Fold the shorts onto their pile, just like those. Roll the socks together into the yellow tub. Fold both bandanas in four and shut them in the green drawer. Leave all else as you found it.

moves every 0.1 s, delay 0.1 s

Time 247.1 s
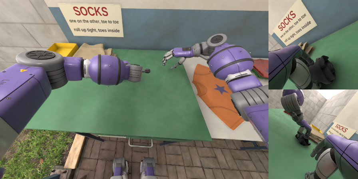C555 R550590358464593509410463523041t515519624i521575625m504575625r487576622e590561279 L483607359486594530541533415032t515477625i521430626m504430626r488433622e433545299 E500555

L499500503502500501500t500492499i500507499m500506499r500505500
L498500503503500501500i500507499m500506499r500506500
L498500502503500501500t500493500m500505500r500505500
L499500502502500501500t500499499i500506500m500505500r500506500
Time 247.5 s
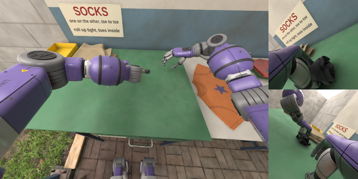C555 R550590358464593509410463523041t515519624i521575625m504575625r487576622e590561279 L483606360484593534540537416023t515474625i521436626m504436625r487439622e433545299 E500555

L499499503502500502500t500499499i500506500m500505500r500506499
L499499503502500502500i500507499m500506499r500507499
L499500502i500508499m500506499r500506499
L499501501501500500500i500508499m500506499r500506500
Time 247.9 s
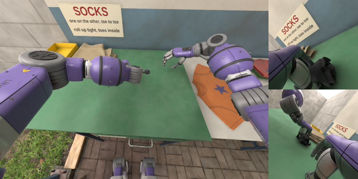C555 R550590358464593509410463523041t515519624i521575625m504575625r487576622e590561279 L482606361482591536540540417022t515478625i521440626m504441626r487446622e434546299 E500555

Li500508499m500506499r500506500
L500501500i500508499m500506499
Li500503499m500506499r501504499
Lm500507499
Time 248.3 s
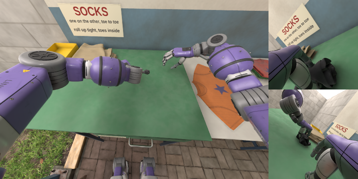C555 R550590358464593509410463523041t515519624i521575625m504575625r487576622e590561279 L482606361482591537540541418020t515480625i521444627m503445626r487451623e434546299 E500555

Lm501507499
Lt500491499i500505499m501503499
Lt500481497i499510497m501505497
L502501497t501473494i499515495m501508496
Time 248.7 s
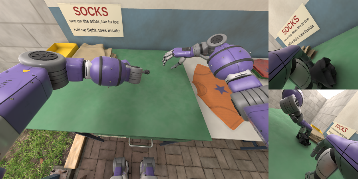C555 R550590358464593509410463523041t515519624i521575625m504575625r487576622e590561279 L482606361482591537540541418019t516480625i522444627m504447627r488452622e434546299 E500555

L507501485498501499500t502468491i498517493m501510495e501499501
L513501474497502498500e500500500
L515500470496502498500i499517493m500511495e502501500
L514500472496502499500t501472491i500518493e503502500
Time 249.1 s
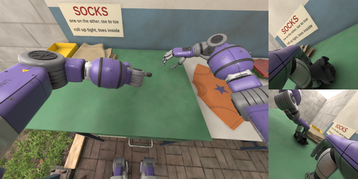C555 R550590358464593509410463523041t515519624i521575625m504575625r487576622e590561279 L486606354484592535539538416013t517474625i519445626m505447627r487451622e433545299 E500555

L512500475496502499500e503502500
L511499479496501498500i498518493m501512495e502501500
L509499482496501498500t501471491i501519493
L507499486496502499500t501471490
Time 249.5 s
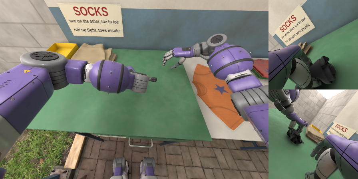C555 R550590358464593509410463523041t515519624i521575625m504575625r487576622e590561279 L491605344487594530538533413012t517474625i522446627m503448627r488451622e434546299 E500555

L505498491496502499500t500469490i496518493m502512494
L503497496495502498500i495518492m502512494
L501497500491502496500
L498496503487502495500
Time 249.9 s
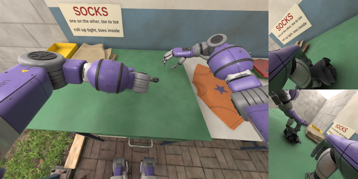C555 R550590358464593509410463523041t515519624i521575625m504575625r487576622e590561279 L493604340491597523535525410012t517476626i522450626m505449627r488452622e433546299 E500555

L497494506485502495500t500466489
L498493507485503495500
L498495508485503494500e491490500
L497496508485502494500
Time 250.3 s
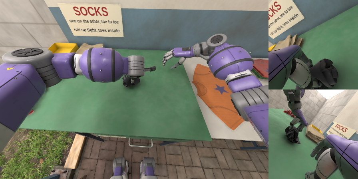C555 R550590358464593509410463523041t515519624i521575625m504575625r487576622e590561279 L492602341499600502533502406012t517477626i523451625m506450627r488452622e429543299 E500555

L496496509485501494500
L497498510484500494500t501465489
L496500511484500495500
L496500512485500495500
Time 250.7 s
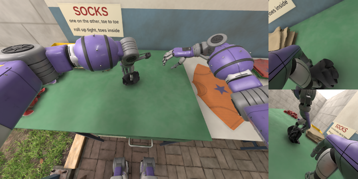C555 R550590358464593509410463523041t515519624i521575625m504575625r487576622e590561279 L491601345507597478532477408011t517477626i523452625m506450627r488452622e427540299 E500555

L496500512485500494500
L496501511484500494500
L496502511485500495500
L496503511486500495500
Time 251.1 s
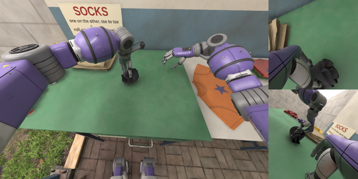C555 R550590358464593509410463523041t515519624i521575625m504575625r487576622e590561279 L490601349515588456529453417011t517478626i523453625m506450627r488452622e431541300 E500555

L496504509486500495500
L497505509486500495500
L497506509487500496500
L497506508489500497500
